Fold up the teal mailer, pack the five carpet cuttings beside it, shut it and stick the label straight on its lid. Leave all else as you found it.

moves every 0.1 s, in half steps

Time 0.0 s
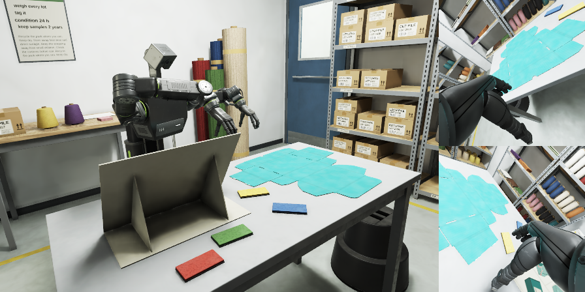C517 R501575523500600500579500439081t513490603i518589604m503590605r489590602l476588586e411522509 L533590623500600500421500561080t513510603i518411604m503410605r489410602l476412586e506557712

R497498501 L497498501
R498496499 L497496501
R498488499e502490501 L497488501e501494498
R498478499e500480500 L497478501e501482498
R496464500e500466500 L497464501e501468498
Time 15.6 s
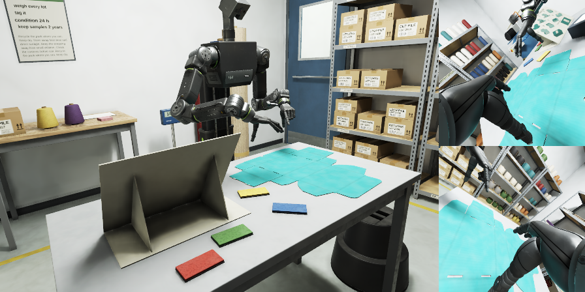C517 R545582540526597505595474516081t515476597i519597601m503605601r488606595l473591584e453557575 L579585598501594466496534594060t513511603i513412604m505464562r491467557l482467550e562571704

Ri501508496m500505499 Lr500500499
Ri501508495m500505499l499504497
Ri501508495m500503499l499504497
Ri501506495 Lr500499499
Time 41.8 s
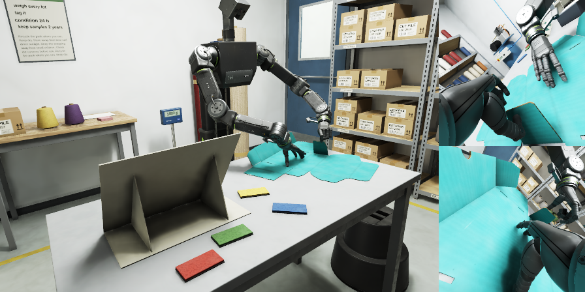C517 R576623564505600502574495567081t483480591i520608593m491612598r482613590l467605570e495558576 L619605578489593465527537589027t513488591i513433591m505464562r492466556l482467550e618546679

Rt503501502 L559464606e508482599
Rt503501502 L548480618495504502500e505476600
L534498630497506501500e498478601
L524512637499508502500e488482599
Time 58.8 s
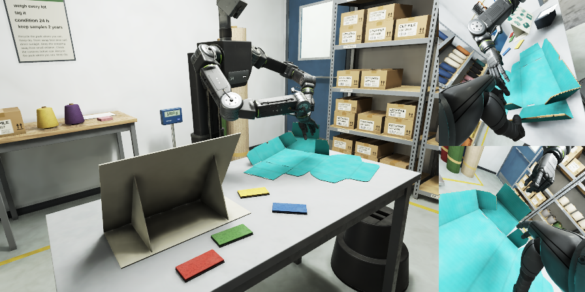C517 R593593567501600501558498582081t483480590i520608593m490602604r484611591l467605570e507548541 L608579614499600499526501597027t513488591i513433591m505463562r491466555l482467550e608523710

hold
L498498499
hold
hold
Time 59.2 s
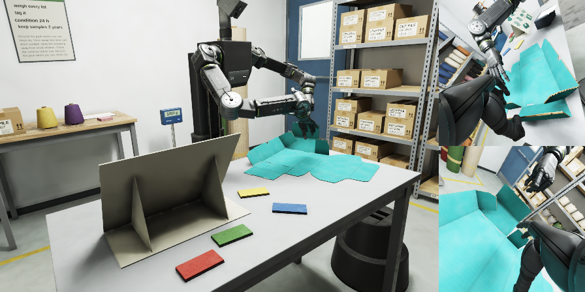C517 R593592567501600501558499582081t483480590i520608593m490602604r484611591l467605570e507548542 L608579615499600499526502597027t513488591i513433591m505463562r491466555l482467550e608523710

hold
hold
Lt503501504i504505503m499504501r500503502l501502502
Lt504510506m499500505r500499507l501499506
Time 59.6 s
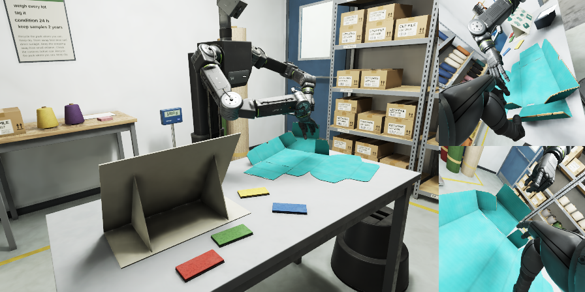C517 R593592567501600501558499582081t483480590i520608593m490602604r484611591l467605570e507548542 L608579615499600499526502597026t513488592i514434592m505464562r491467556l482467550e608523710

Lt503513505i503505503m499497507r499499507l500499506
Lt502515503i502491502m500497508r499498507l499499506
Lt500513502i501489502m500496508r499497507l499498506
Lt500510502i501488502m500496507r499497507l499498506
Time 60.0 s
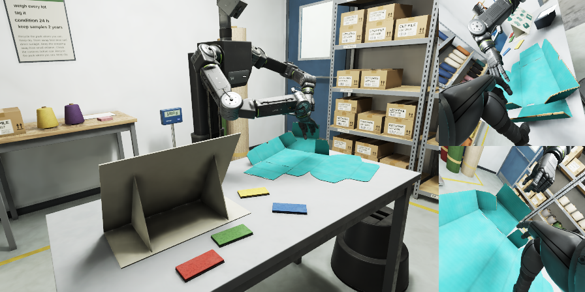C517 R593593567501600501558499582081t483480590i520608593m490602604r484611591l467605570e507548542 L608579615499600499526502597045t517504597i518431596m505462572r490465565l482467558e608523710

Lt500507501i501491501m500495507r500496507l499497506
Lt500506501i501493501m500494507r500495507l499497506
Lt499506501i500494501m499494507r500495507l499496506
Lt499505501i500496501m499493507r500494507l500495506
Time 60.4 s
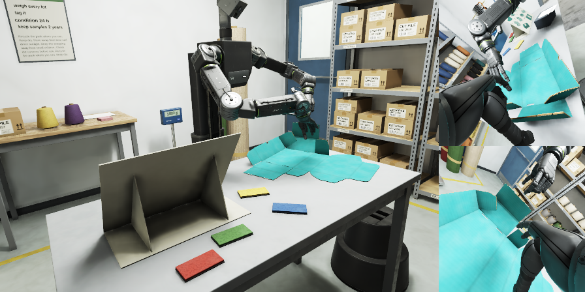C517 R593592567501600501558499582081t483480590i520608593m490602604r484611591l467605570e507548542 L608579615499600499526502597062t516513599i519421597m504455581r490460574l480463566e608523710

Lt499505500i500496501m500493506r500494507l500495506
Lt499506499i500496501m500492506r500493506l500494505
Lt499506499i500496501m500491506r500492506l500494505
Lt500505498i501496500m500491505r500492506l499493505
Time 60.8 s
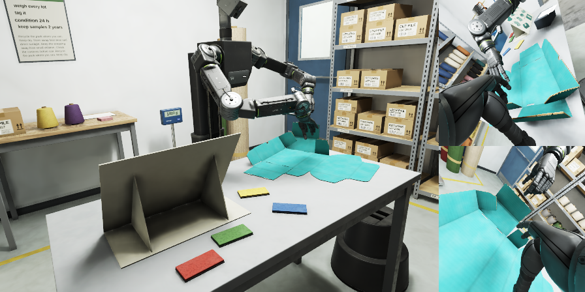C517 R593592567501600501558499582081t483480590i520608593m490602604r484611591l467605570e507548542 L608579615499600499526502597077t515520599i519415599m504446589r490452582l480456573e608523710

Rm498500499r502499501 Lt500505497i501496500m500490505r500491505l499493504
Rt503501502i499497502m499495501 Lt500505497i500496500m500490504r500491504l499492504
Rt512503507i496491506m507469502r504481509l501494506 Li500497500m500489503r499490504l499492503
Rt518507510i494485509m513443484r506441503l507466518 Li500497500m500489503r499490503l499492503
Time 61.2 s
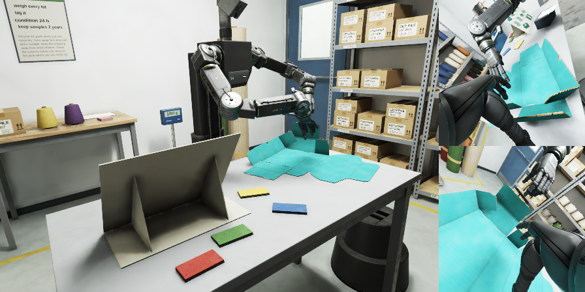C517 R593593567501600501558499582081t486481593i519605595m492593606r484607594l467603572e507548542 L608579615499600499526502597080t515526596i519411599m504433594r490441589l479447578e608523710

Rt521509510i494484508m513445464r507428477l513437504 Li500497500m500489502r499490503l499491502
Rm509468459r505446457l513437474 Li500497500m500489501r500489502l499491502
Rt510504503m503490474r503478463l508463462 Li500497500m500491501r500489501l498491501
Rt508501502m500498489 Li500497500m500493501r500491501l498491501
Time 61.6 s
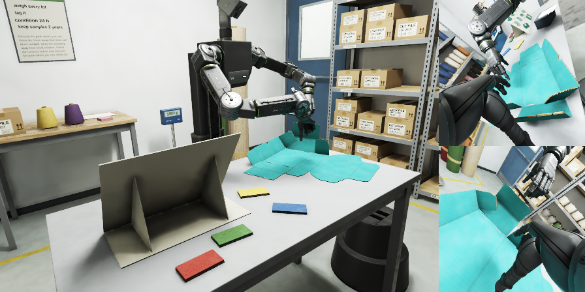C517 R593592567501600501558499582062t507489602i513590603m506538566r491534562l482534560e507548542 L608579615499600499526502597080t515526596i519407599m504419597r489427592l477436581e608523710

Li500496500m500495502r500494501l498491500
Rr500500496l500500497 Li500496499m500496502r500496502l498491499
Li500496499m500496502r500496502l498490498
Re502518520 Li501495499m500496501r499496502l498492499
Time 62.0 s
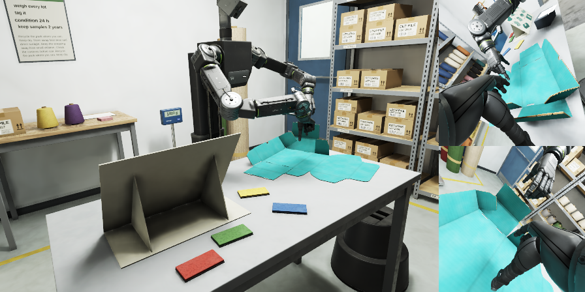C517 R593593567501600501558499582062t513489603i513589603m505537563r492534556l482533550e507548542 L608579615499600499526502597080t515526596i519402598m504413599r489420594l475424580e608523710

Re502534540 Lm500496501r499496501l499494499
Re504546556 Li501495498m500496501r500496501l499496500
Re507548564 Li500494496m500496501r500496501l499496500
Re508538553 Li500494496m500496501r500496501
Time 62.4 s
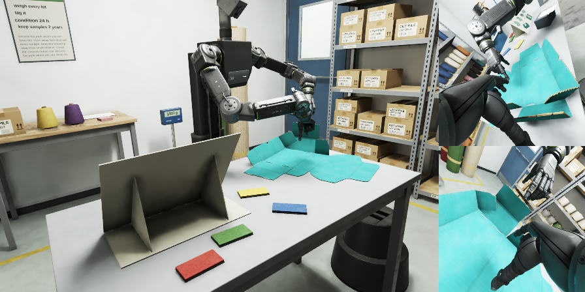C517 R593592567501600501558498582062t513489603i513589603m505537563r492534555l482533550e507554549 L608579615499600499526502597080t515526596i520395596m504408600r489415595l473417580e608523710

Lm500496501r500496501l500497500
Lm500496501r500496501l500497500
Lm500496500r500496500l500497500
Lm500495500r500496500l499497500
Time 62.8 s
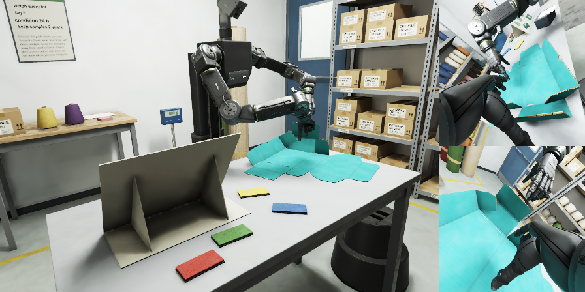C517 R593593567501600501558499582062t513489603i513589603m505537563r492534555l482533550e508557553 L608579615499600499526502597080t515526596i520391593m504402601r489409596l472413580e608523710

Lm500495500r500496500l499497499
Lm500496500r500496500l499496499
Lm500496500r499496500
Lm500495499r499496500l499497499
Lm500495499r499496500l499497499
Lm500495499r500496499l499497499
Lm500496499r500496499l499497499
Lr500496499l499497499
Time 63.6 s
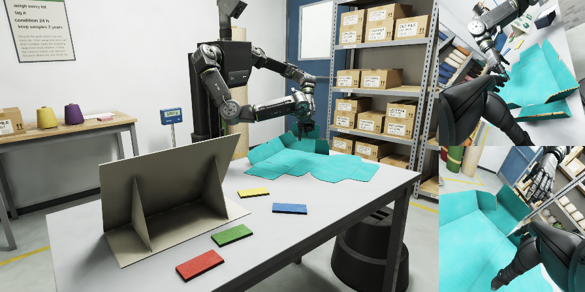C517 R593592567501600501558499582062t513489603i513589603m505537563r492534555l482533550e508557553 L608579615499600499526502597080t515526596i520391593m503390600r487397595l470403577e608523710

Lr500496499l499497498
Lr500496499l499497498
Lr500496498l499497498
R478500501501508498500t500507501i500490499e475504492 L493498495500502500500r500496498
R444502504502522496500t500510499i500482490e426508469 L487500484500506500500r500496498l500497498
R410504507502536496500t500513494i500483488e380502449 L481500474500510500500l500497498
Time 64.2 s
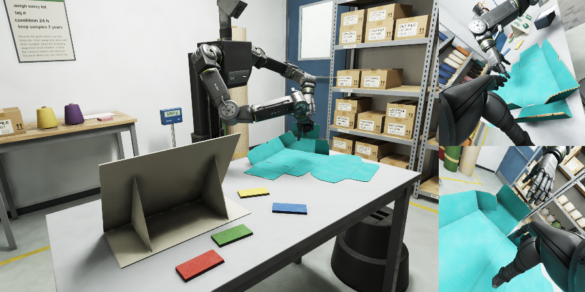C517 R590593567502600501561498579051t513494604i513578602m505537563r492534555l482533550e504558551 L608579614499600498527502596080t515526596i520391593m503390600r487391593l468399574e609523709

R387506510504542495500i501489490e355498447 L475500467500512500500l499497497
R377508513505546493500i500497496 L476500466501512498500
R376508515505546493500t503497493i500498499 L476500466500512500500
R378508515505548493500 L477500468500512500500
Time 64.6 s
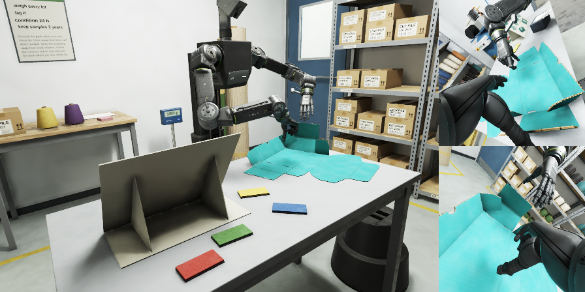C517 R573594569505600501578495562032t514508603i513568592m505537563r492534555l482533550e480558545 L604579609499600499533501594080t515526596i520391593m503390600r487389592l468396571e610526704

R378508515504548495500t499500489 L477500468500514500500
R379506514504548495500 L477502468498514499500
R377506513504548495500t500504495 L477502466498514499500
R377506513504546495500t500504497 L476502466500512500500
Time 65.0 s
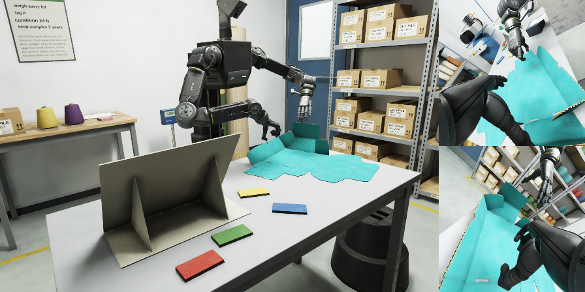C517 R554595571509600502592492539032t513508592i513567592m505537563r492534555l482533550e456556549 L601579604499600498540502592080t515526596i520391593m503390600r487389592l468396571e611528698

R379508514502546494500t500502500i500497500 L476500466500512500500
R380508512502548494500t500504500i501494498m500500498r500500499l501500499e360454573 L477500466500512500500
R379508514502548494500t500501500i500500499m500499500r500500501l501500500e364448590 L477500468500512500500
R389510509502544496500t500501499i500502500r500500501e379446596 L473504462498512499500
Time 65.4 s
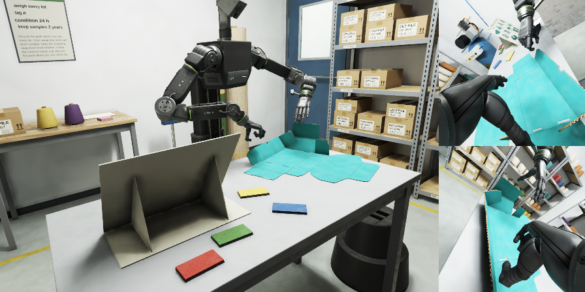C517 R535596573513599501598487514025t513512591i514563590m505537562r492534555l482533549e434549559 L597580598499600499546502589080t515526596i520391593m503390600r487389592l468396571e612531692

R408512507501538498500m500500501l500500501e406452588 L463512454498510499500
R437518499501528498500e441468568 L454528444
R469522496 L447550436500504500500
R493528491 L454576444
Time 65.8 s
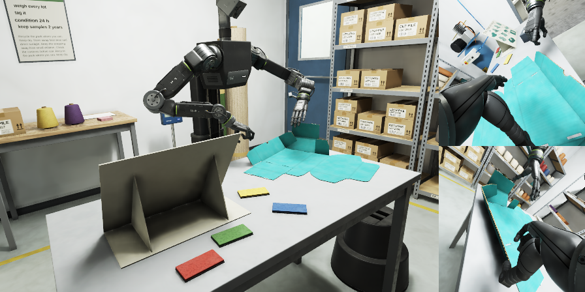C517 R524599574514599500599486497027t513512591i513566591m505537563r492534556l482533550e422543571 L591583590499600499550502587080t515526596i520391593m503390600r487389592l467396571e611535683

R507528488 L466602462
R513530486 L482620481
R514530488 L491632496
R514532488 L495634502
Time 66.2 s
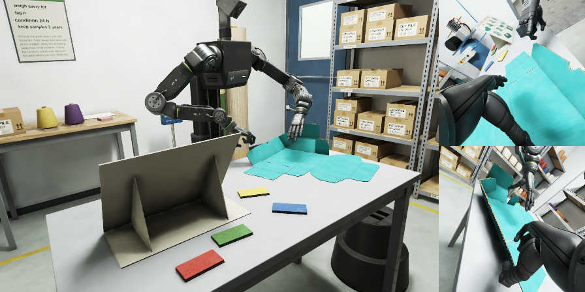C517 R526603572514599500599486496027t513512591i513566591m505537563r492534556l482533550e424546571 L587601585498600499550502586080t515526596i520391593m503390600r487389592l467396571e606543676

R516530487 L498630504499500497500
R517532486 L498614504
R517534486 L498594504
R514528487 L500566504
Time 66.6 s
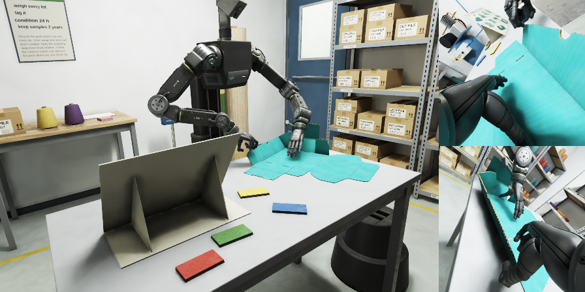C517 R528609569514599500599486496027t513512591i513566591m505537563r492534556l482533550e427549569 L586620585499600499551502586080t515526596i520391593m503390600r487389592l467396571e600550673

R509518493 L500538504
L500520504
Lt500498501m500503502
Lm500505503
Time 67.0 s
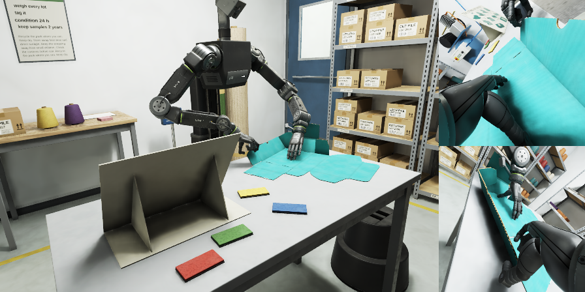C517 R529611569514599500599486496027t513512591i513566591m505537563r492534556l482533550e429550569 L586622585499600498550502586080t514527595i520391593m503387598r487389592l468396571e599551672

Lt500496502m500507505
Lt498495503m500509506
Lt496494504m499509506
hold
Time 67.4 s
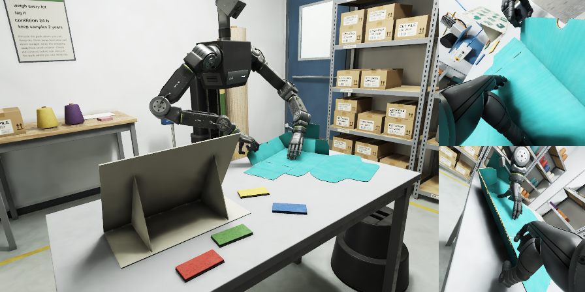C517 R529611569514599500599486496027t513512591i513566591m505537563r492534556l482533550e429550569 L586622585499600498550502586080t514527595i520391593m504388599r487389592l467396571e599551673

R504500500
hold
hold
hold
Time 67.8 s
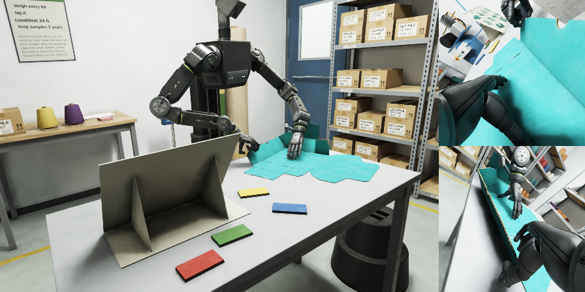C517 R530611569514599500599486496027t513512591i513566591m505537563r492534556l482533550e429550569 L586622585500600498550502586080t513526595i520391593m503387599r487389592l467396571e599551673

hold
R520514483
R538524466
R556512454
R567488450
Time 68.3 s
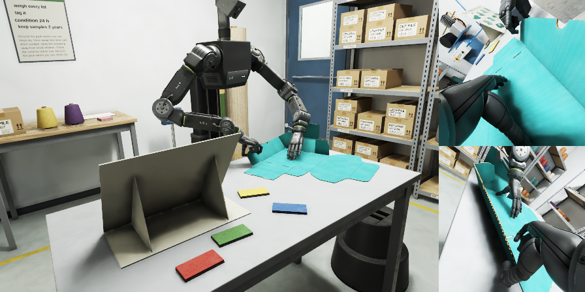C517 R534613565514599500599486496027t513512591i513566591m505537563r492534556l482533550e434553566 L586622585500600498550502586080t513526595i520391593m503387599r487389592l467396571e599551673

R578472459
R585466473
R589470495
R589476516
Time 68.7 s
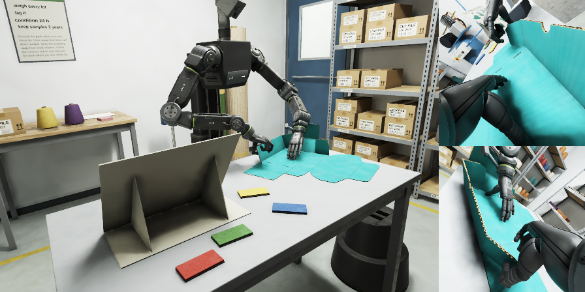C517 R546609560514599500599486496028t513511591i513566591m505537563r492534556l482533550e444558561 L586622585500600498550502586080t513526595i520391593m503387599r487389592l467396571e599551673

R580486541
R570494560
R554502573
R538510573t504502499
